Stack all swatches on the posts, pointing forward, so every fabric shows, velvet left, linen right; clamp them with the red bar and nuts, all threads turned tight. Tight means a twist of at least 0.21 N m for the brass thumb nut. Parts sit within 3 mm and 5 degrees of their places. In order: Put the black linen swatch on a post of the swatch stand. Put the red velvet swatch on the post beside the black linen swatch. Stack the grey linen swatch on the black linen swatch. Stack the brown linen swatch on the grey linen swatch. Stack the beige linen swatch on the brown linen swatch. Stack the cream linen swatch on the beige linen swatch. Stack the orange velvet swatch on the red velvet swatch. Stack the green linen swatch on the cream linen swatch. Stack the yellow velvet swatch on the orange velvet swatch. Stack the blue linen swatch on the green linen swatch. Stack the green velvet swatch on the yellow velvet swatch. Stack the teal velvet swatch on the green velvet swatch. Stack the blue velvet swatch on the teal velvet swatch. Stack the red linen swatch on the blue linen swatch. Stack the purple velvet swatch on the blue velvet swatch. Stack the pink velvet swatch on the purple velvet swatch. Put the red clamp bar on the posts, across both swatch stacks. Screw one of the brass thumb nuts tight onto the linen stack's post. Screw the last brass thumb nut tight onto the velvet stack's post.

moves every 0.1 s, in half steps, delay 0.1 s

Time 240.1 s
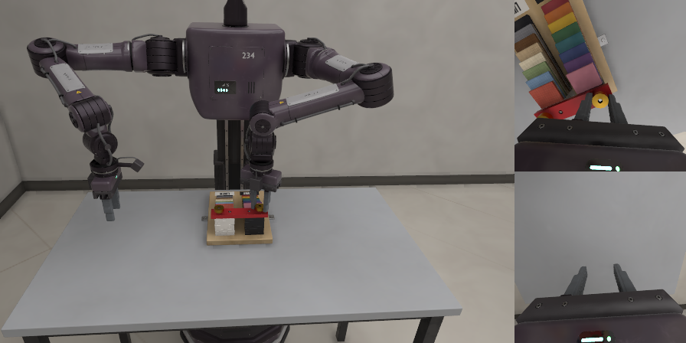C528 R402650462500600500508500400049e355554512 L504655479501600500591500459029e572558476

L501500503499594502500
L501500503499612502500e491476496
L501500503500616500500
L501500503500616500500
L501500503500616500500e489472496
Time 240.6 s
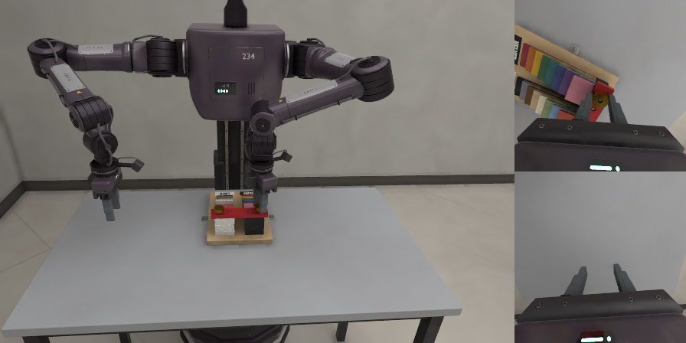C528 R402650462500600500508500400049e355555512 L504655479500600500524500403029e570552475

L501500503500618500500
L501500503500618500500
L501500503500616500500e482474497
L501500503500616500500
L501500503500618500500
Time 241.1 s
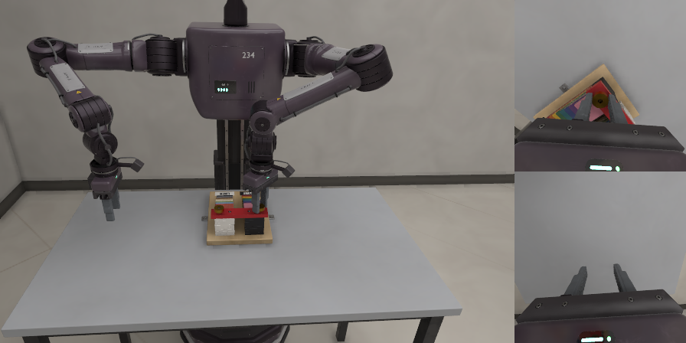C528 R402650462500600500508500400049e355555512 L504655479500600500417500444029e566545474

L501500503500618500500e477470498
L501500503500616500500
L501500503500616500500
L501500503500616500500e478472500
L501500503499616502500e491488501
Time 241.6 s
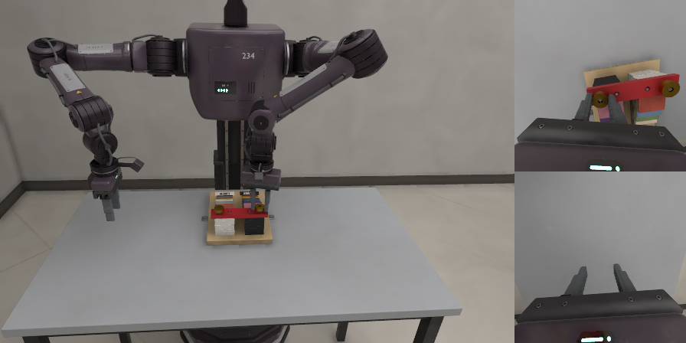C528 R402650462500600500508500400049e355555512 L504655479500600500408500539029e560537474

L501500503499616502500
L501500503500618500500e503504499
L501500503500618500500
L501500503502616501500e504506500
L501500503500616500500
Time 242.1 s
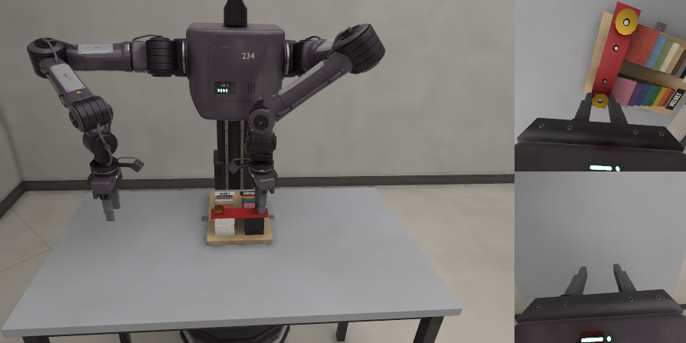C528 R402650462500600500508500400049e355554512 L504655479500600500494500600029e560536474

L501500503500616500500e503506499
L501500503500618500500
L501500503502616501500
L501500503500616500500
L501500503500608500500
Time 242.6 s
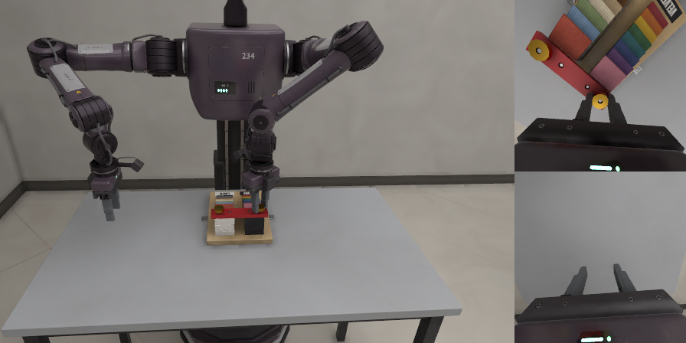C528 R402650462500600500508500400049e355554512 L504655479500600500586500550028e556533474

L501500503500568500500
L501500503500526500500
hold
hold
L501500503500498500513
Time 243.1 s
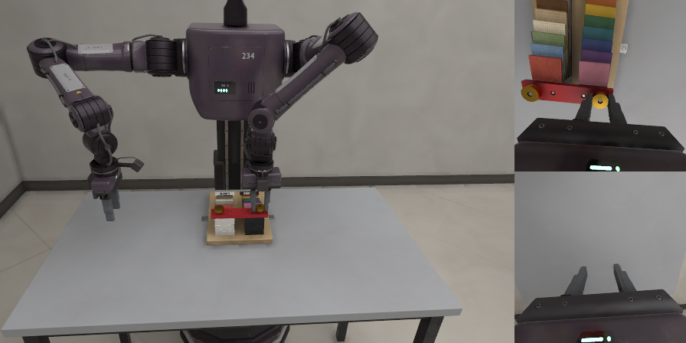C528 R402650462500600500508500400049e355554512 L504655479500600500599500510028e554531474

hold
hold
hold
hold
L502498501
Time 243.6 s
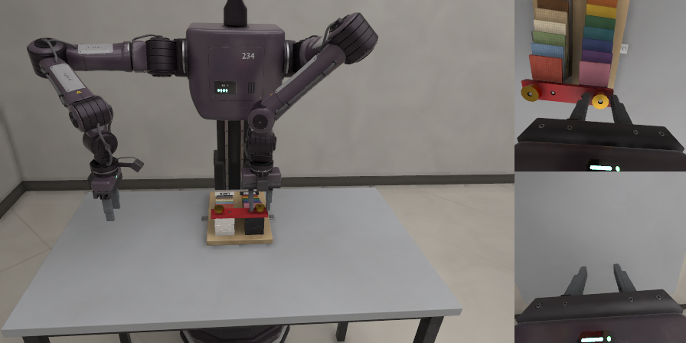C528 R402650462500600500508500400049e355554512 L504655479500600500599500511041e554531474

L502498501500492500500
L502498501499452502500
L503500503499408502500
L503500503500386500500
L504500501500384500500
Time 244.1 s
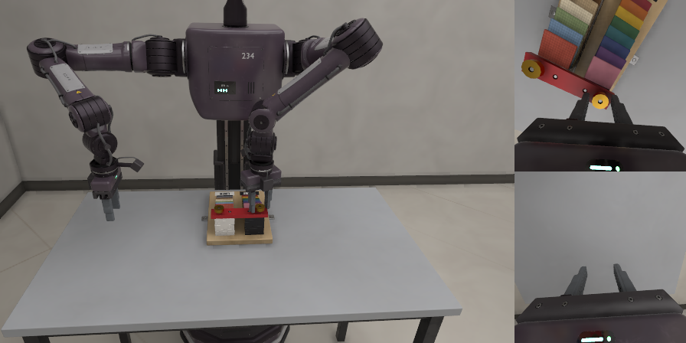C528 R402650462500600500508500400049e355554512 L504655479500600500577500564041e559536474

L502500501500384500500
L501498503500384500500
L501498503500382500500e517526500
L501500503500382500500
L501500503501384498500
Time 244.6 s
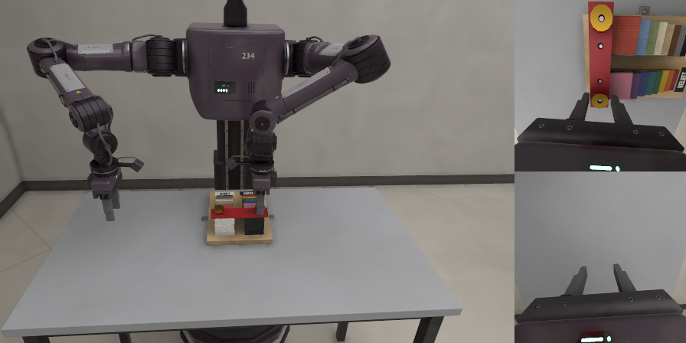C528 R402650462500600500508500400049e355554512 L504655479500600500477500597041e565544474

L503500503501384498500
L501500503498384499500e515526501
L501500503498384499500
L501498503500384500500
L501498503500382500500e509524504
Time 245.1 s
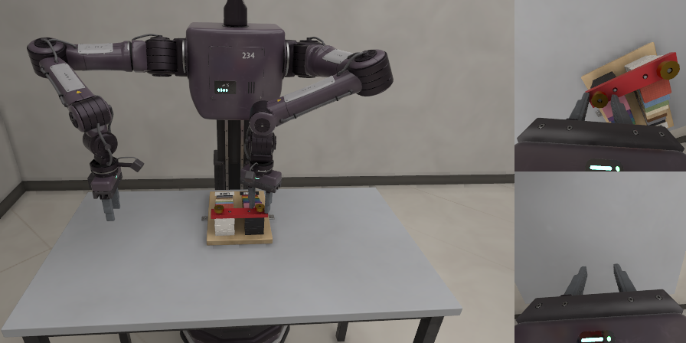C528 R402650462500600500508500400049e355554512 L504655479500600500403500524041e569552475

Re501500496 L501500503500382500500
L501498503500384500500
L504498501500384500500
L502502501498384499500
L501500503501384498500e499504497
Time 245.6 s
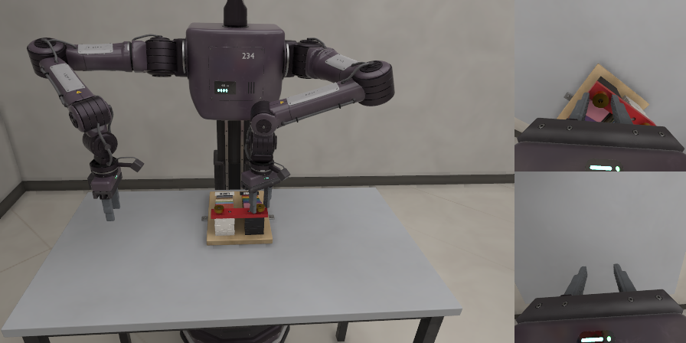C528 R402650462500600500508500400049e355554512 L504655479500600500436500423041e572558476

L501500503500384500500e497492497
L502498501498384499500
L501498503500382500500e498500499
L503500503500382500500e496496499
L501500503500384500500
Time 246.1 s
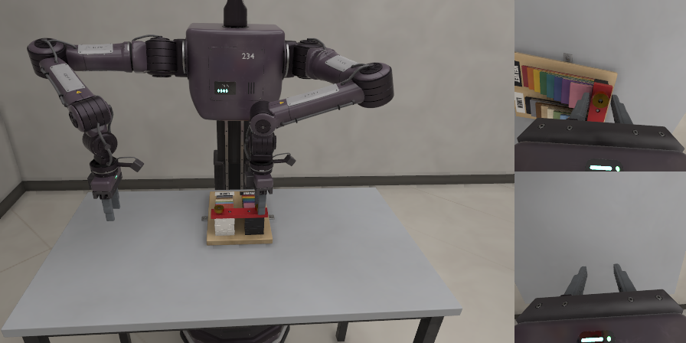C528 R402650462500600500508500400049e355554512 L504655479500600500540500408041e572558476

L501500503500384500500e496500499
L502498501500392500500e499490497
L501498503500432500500
hold
hold
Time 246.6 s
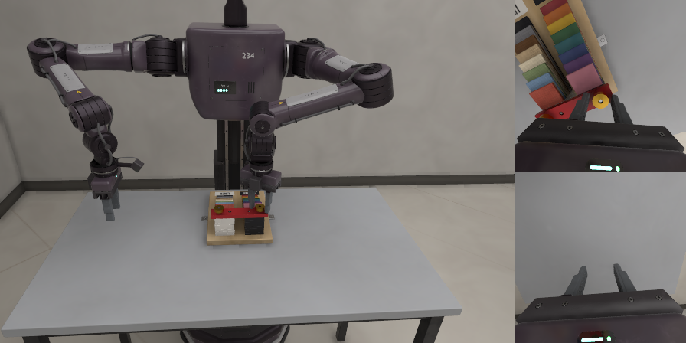C528 R402650462500600500508500400049e355554512 L504655479501600500592500460041e572558476

L502498501499500502500
hold
hold
L501500503500500500460
hold
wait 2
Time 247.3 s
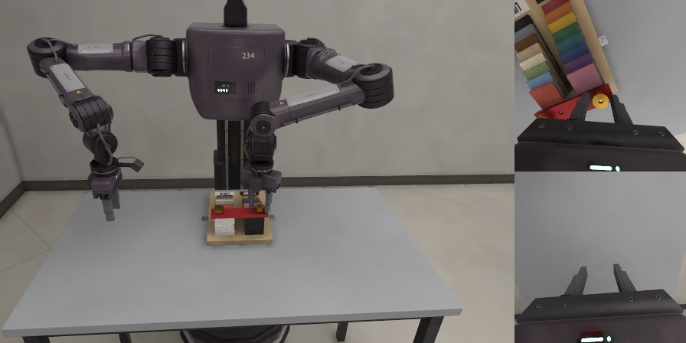C528 R402650462500600500508500400049e355554512 L504655479500600500592500460041e572558476

hold
hold
L501498503500508500500
L501498503500550500500
L501498503500594500500e491480495
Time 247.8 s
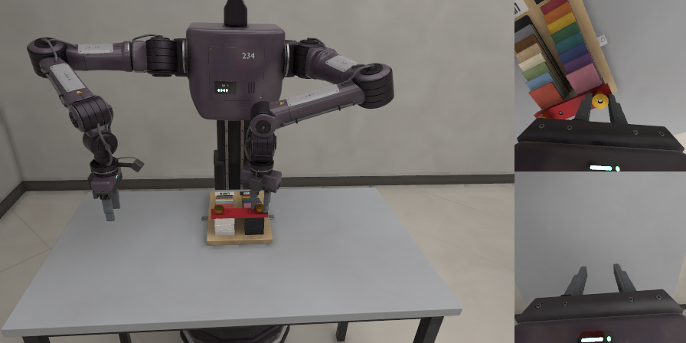C528 R402650462500600500508500400049e355554512 L504655479500600500588500453029e572558476

L501498503500612500500
L501498503500616500500e487474495
L501498503500616500500
L501498503500616500500e484474496
L501498503500618500500
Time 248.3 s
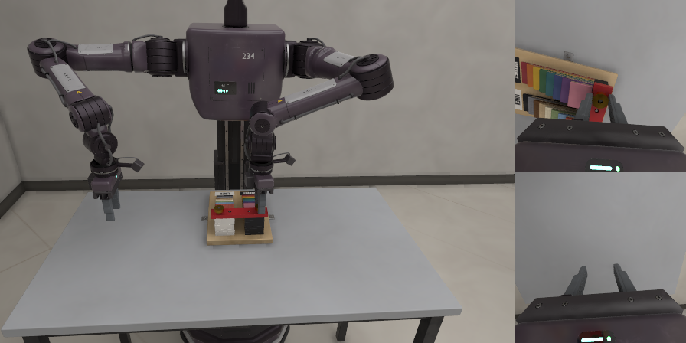C528 R402650462500600500508500400049e355555512 L504655479500600500502500400029e568551474

L501498503500618500500e484472496
L501498503500616500500
L501498503500616500500e482470497
L501498503502618501500
L501498503502618501500e483470500
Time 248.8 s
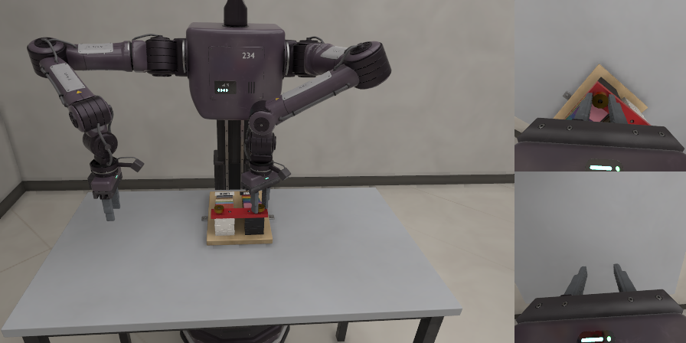C528 R402650462500600501508501400049e355554512 L504655479500600500411500454029e564543474

L501498503500616500500
L501498503499616502500e480470501
L501498503499618502500e487480501
L501498503500616500500e494494500
L501498503500616500500
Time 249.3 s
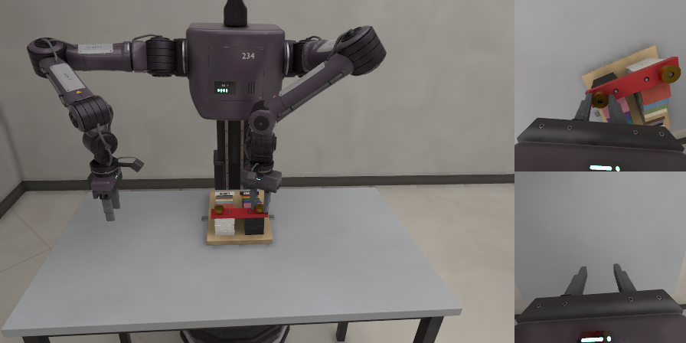C528 R402650462500600500508500400049e355554512 L504655479500600500419500559029e560537474

L501498503500616500500e498498499
L501498503500618500500
L501498503499618502500e502504501
L501498503500618500500e504504500
L501498503500616500500e504506500
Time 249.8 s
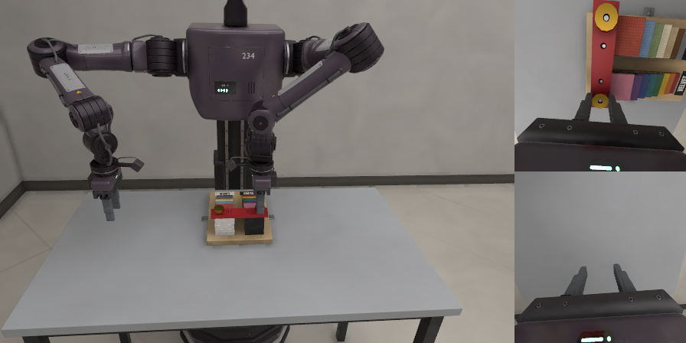C528 R402650462500600500508500400049e355554512 L504655479500600500516500599029e559537474

L500498504502616501500
L500498504502616501500
L501498503500616500500
L504498501500610500500
L502498501500568500500
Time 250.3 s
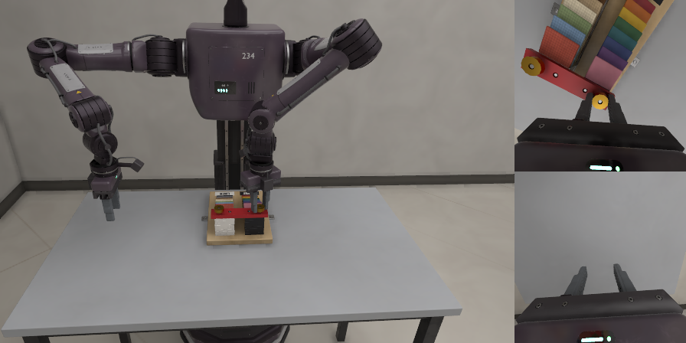C528 R402650462500600500508500400049e355554512 L504656479500600500595500530028e555532474

L502498501500524500500
hold
hold
L502498501500500500513
hold
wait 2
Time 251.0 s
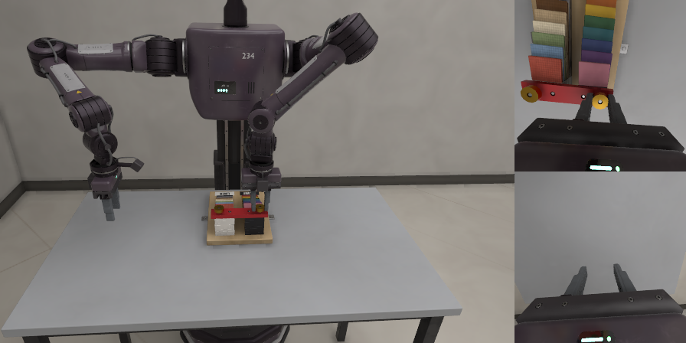C528 R402650462500600500508500400049e355554512 L504656479500600500599500510027e555531474

hold
hold
L501500503500492500500
L501500503500452500500
L503500503500410500500
